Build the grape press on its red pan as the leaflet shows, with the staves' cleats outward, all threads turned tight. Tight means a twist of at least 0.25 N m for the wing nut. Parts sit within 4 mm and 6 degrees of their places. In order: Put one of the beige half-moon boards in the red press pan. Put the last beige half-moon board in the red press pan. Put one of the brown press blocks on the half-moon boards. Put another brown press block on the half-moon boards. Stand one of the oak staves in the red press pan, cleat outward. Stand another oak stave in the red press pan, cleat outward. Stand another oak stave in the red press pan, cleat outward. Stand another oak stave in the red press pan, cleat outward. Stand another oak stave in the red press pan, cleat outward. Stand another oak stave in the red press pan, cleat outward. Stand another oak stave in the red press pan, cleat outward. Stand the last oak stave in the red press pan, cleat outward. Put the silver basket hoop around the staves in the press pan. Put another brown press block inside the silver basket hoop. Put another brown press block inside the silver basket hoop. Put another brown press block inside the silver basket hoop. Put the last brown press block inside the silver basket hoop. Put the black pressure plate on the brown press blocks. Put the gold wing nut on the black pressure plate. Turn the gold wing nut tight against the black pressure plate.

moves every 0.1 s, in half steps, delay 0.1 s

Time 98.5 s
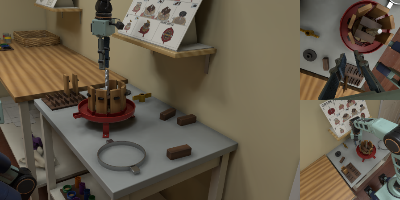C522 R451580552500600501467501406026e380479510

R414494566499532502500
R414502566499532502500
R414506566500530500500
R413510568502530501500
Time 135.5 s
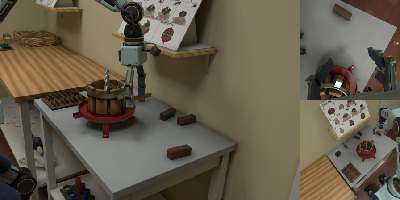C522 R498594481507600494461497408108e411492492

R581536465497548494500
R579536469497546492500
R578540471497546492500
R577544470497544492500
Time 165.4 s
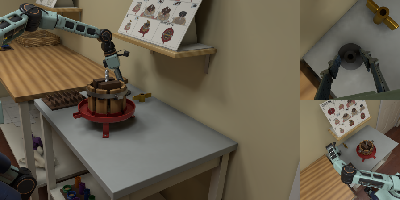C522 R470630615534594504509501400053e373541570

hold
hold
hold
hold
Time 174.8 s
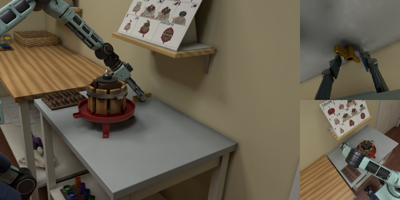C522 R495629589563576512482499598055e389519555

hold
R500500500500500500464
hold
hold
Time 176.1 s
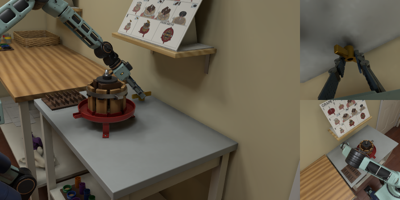C522 R494624587564575512486496599029e384513554

R456442441520532497500
R453440435519534499500
R455436434513534500500
R459428431510536503500
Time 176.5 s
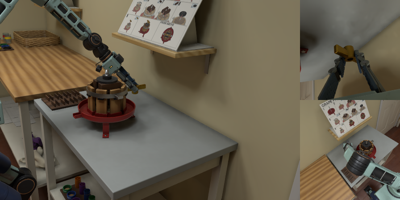C522 R484611574568573508509482598029e370502550

R462424435506534505500e431468485
R464420434503534508500e436474485
R468422436498532508500e445480485
R470420437496532507500
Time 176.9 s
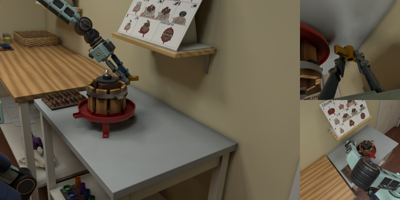C522 R476595559564577494534479592029e356495545

R469418434494532508500
R471420435490532506500
R472424433487534507500
R472428432487534507500
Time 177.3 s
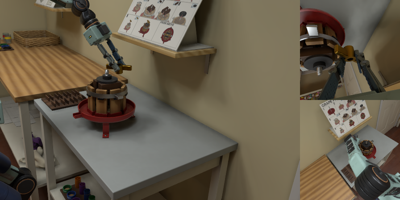C522 R470580547557579479553484583029e350493543

R473434430486532506500
R474446433484530505500
R478470446485526503500
R485494460487520502500
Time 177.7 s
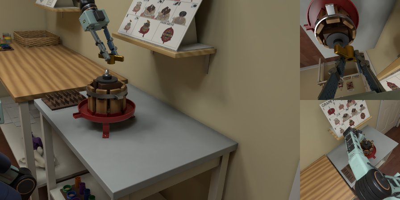C522 R463566530544579457573496568029e348494544

R491516475490512502500e504526527
R495528488496506500500e504522522
R499520497e502512513
R498506499
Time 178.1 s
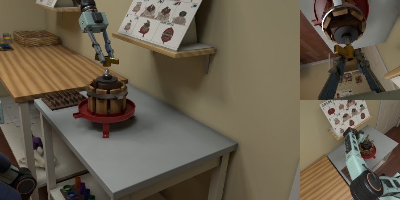C522 R461570526540577450579500562029e348499549

hold
hold
R502502501
R502508501
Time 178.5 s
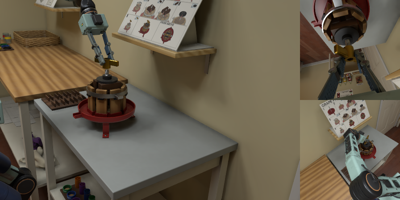C522 R461570526540577450579500562029e348499549

R502508501
R499506502
R497508501
R498508499
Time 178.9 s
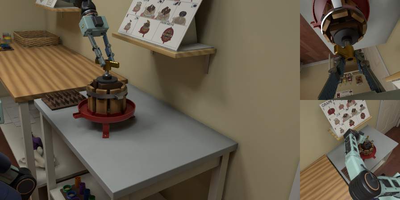C522 R462572526540577450579500562029e349499549

R500508500
R500506500
hold
R500504500
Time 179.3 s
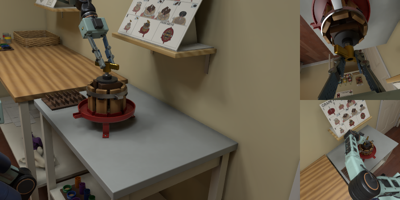C522 R461574526540577450579499562029e349500550

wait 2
R502502501500546500500
R504504500500590500500
R504504500499604502500
R503506499499594497540
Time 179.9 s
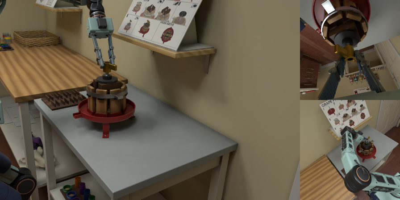C522 R462574526513577438598501522029e370513558

R503506499499560497540
R501506498501518498540
R496500498501502498540
R499500502500500500540
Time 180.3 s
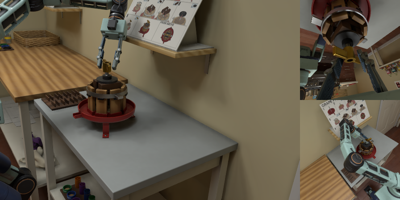C522 R462575526490577437599501486059e382519558

R502500501500500500538
R500500500
hold
R500500500504498500500
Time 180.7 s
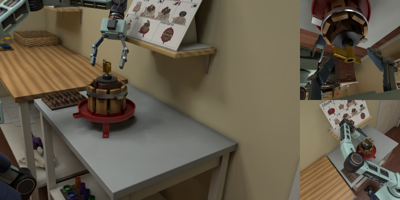C522 R462575526491577437599501486104e382519558

R501502498527486505500
R499502497550476508500
R498500495562470507500
R500502496563466504500e481400416
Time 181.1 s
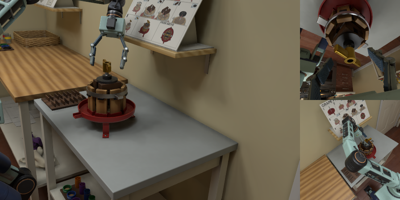C522 R462575525494590457600507499104e379503548

R501502498562464498500
R498500495556468496500
R491500473535480498500
R483500451
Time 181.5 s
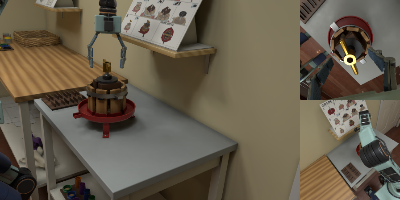C522 R462575524500600499597500526104e376486529

R470500444
R454498445
R436498458498498499500
R422500477500494500500
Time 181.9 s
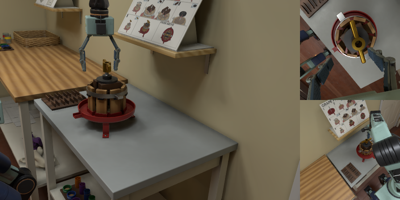C522 R454575512501600501596499527104e368480520

R420500510500494500500e428478465
R433502542499494502500e437494495
R461502570498492504500e464506517
R493500579498492504500e495512531
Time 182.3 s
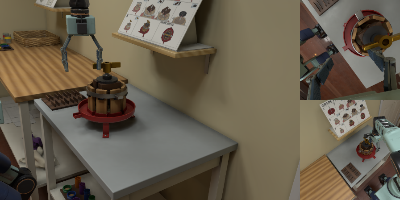C522 R439576516501600501595498532104e355477517

R533500571499492502500e529518540
R560502554500492500500e555524546
R578502518502494501500e569528540
R583502484502494501500
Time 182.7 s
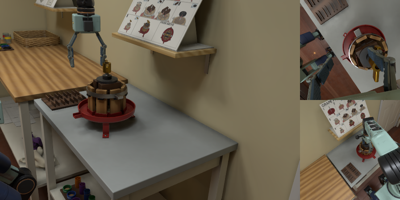C522 R447576530500600500593500537103e365482526

R570502448501492498500
R543500426501492498500
R506498415501494498500
R474500421501494498500
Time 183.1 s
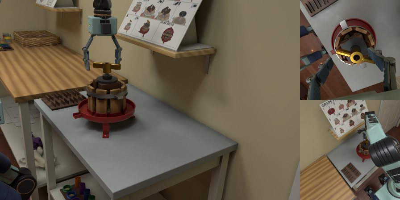C522 R460576518499600501591500542104e375483524

R442500443499494497500
R424500472499494497500
R423502510498494499500
R433502542499494502500e441488483
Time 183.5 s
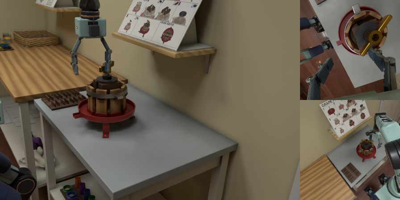C522 R446576508501600502588498547104e361476511

R460502567498492504500
R492500579499492502500
R533500571499492502500e526520550
R559500555501492503500e552530561
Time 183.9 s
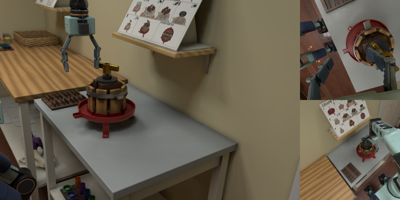C522 R441576522501600501586499551104e359478518

R578504523502492501500
R583502487503492499500
R569500450501494498500
R546502425501494498500
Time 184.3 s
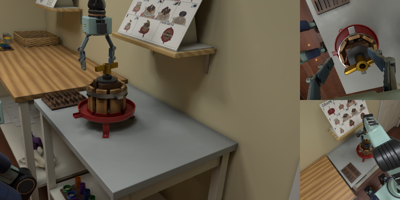C522 R457577524499600501583500556103e374484526

R507502418501494498500
R474500419501494498500
R444498444501494498500
R424498472498494499500
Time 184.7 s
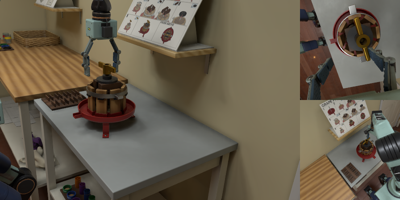C522 R457577508500600502580499560104e372479516

R421500509498492499500
R431502541499492502500e442476447
R460502567499494502500e470492484
R493502578497494501500
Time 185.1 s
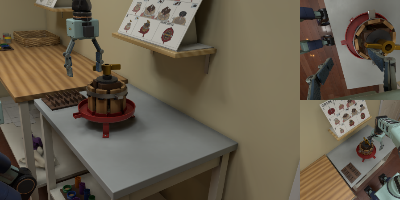C522 R443577509501600501577498564104e361474506

R531500575499492502500
R559502555502492501500
R579504521502494501500
R584502490500494500500
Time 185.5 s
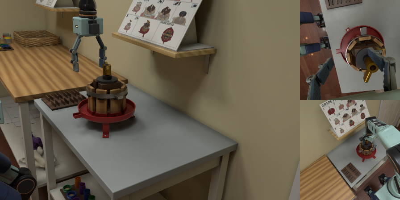C522 R450578525500600500573500568103e369480521

R570502453501492498500
R545500426503492499500
R509500417503494499500
R476500420501494498500
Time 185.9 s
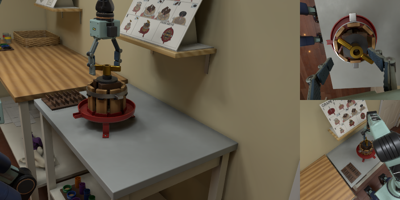C522 R463578514499600501569500573104e379482520

R445500442499494497500
R426498468499494497500
R421500509498494499500
R433502542499492502500
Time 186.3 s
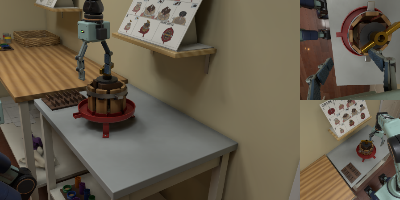C522 R450578504501600502565498576104e366474506

R460502567498492504500
R491500579499494502500
R529500574499492502500
R558502557499492502500
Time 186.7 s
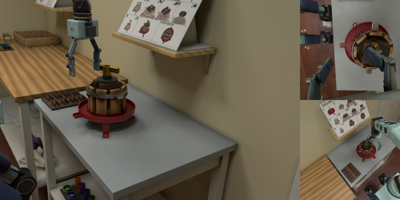C522 R444578518501600501561499579104e364476511

R570504530502494501500
R563502505503496499500
R551500488503496499500
R536500487501494498476
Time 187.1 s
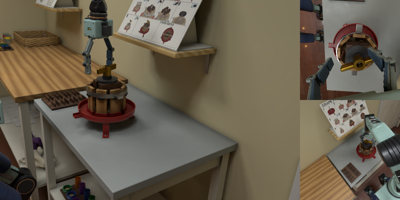C522 R458579523500600501558500582104e375482522

R524500501501476498500
R513500518501462498500
R504500518498472499500
R499500506498490499500
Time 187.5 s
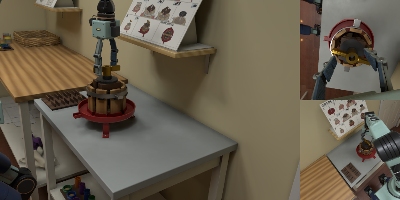C522 R462579525500600501541499591080e378483522

R500500500
hold
R500500500500508500500
R500500500500542500500
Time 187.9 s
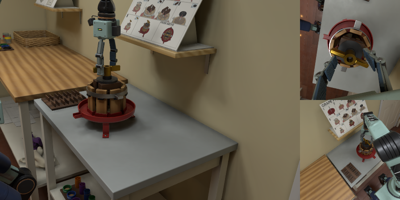C522 R462579525500600501540499592080e378483523

R500500500500576500500
R499500502500592500500
R500502500500596500500
R500502500500596500500
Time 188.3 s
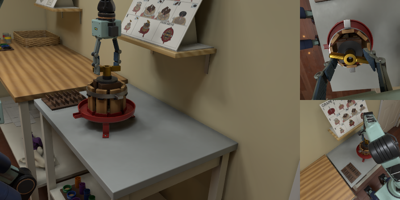C522 R462579525500600501583499556080e377487530

R501502498500596500500
R501500498500594500500
R500500500500590500500
R500500500500572500500
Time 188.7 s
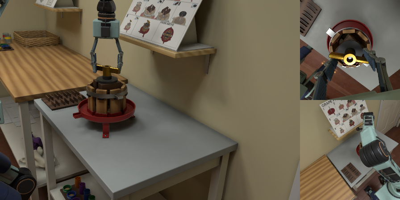C522 R462579525501600501599500486080e377493538

R500500500500548500500
R500500500500526500500
hold
hold
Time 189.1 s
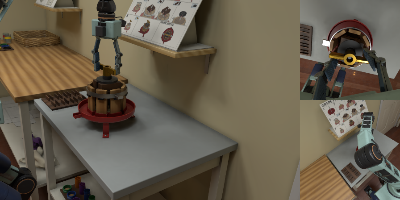C522 R462579525501600501590500457080e377495541

hold
R500490500500488500500
R500476500500474500500
R500464500500480500500
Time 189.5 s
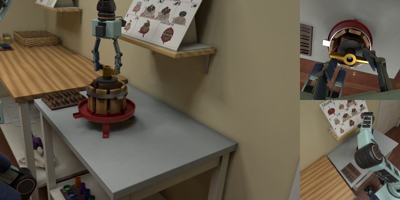C522 R462578525501600501593500464080e376493539

R498458499500496500500
R494454495500508500500
R485448490500518500500
R473446482500532500500
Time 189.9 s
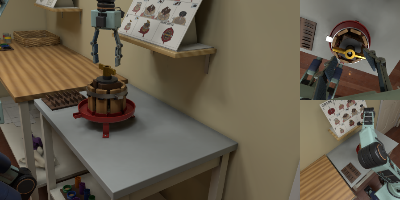C522 R462568524501600501594499465080e373490536

R464446474501542503500
R460454473501544503500
R464464474499542502500
R472474481499534502500
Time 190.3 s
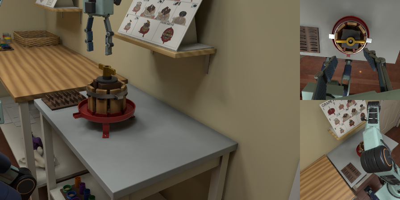C522 R454557519501600501579500438080e366488535

R481484485499524502500
R490492493500512500500
hold
hold
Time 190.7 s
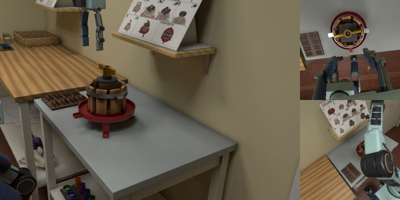C522 R450554516501600501569500427080e364488536

hold
hold
hold
hold
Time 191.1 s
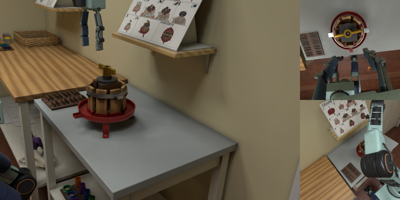C522 R450554516501600501569500427080e364488536

hold
hold
hold
hold
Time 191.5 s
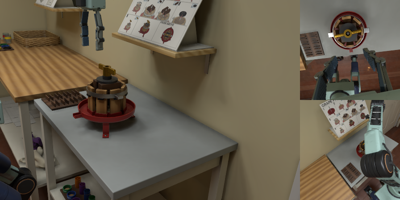C522 R450554516501600501569500427080e364488536

hold
hold
hold
hold
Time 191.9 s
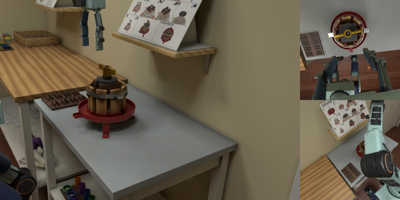C522 R450554516501600501569500427080e364488536

done
